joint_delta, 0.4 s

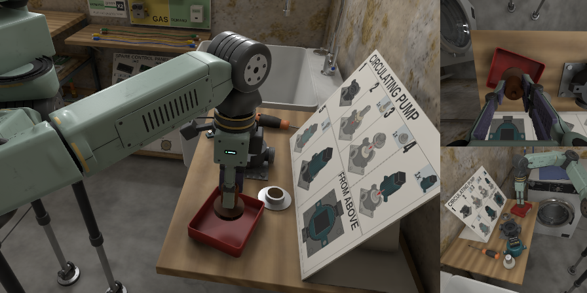R joints 54 106 -73 113 -69 99 -133, 644 38 94, 0 -1 -100, -27 96 0, 30. Torso joints 603. Base. Camera 790 -364 511, -31 74 -60, 92 40 2

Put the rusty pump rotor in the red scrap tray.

R503479473522472478507489
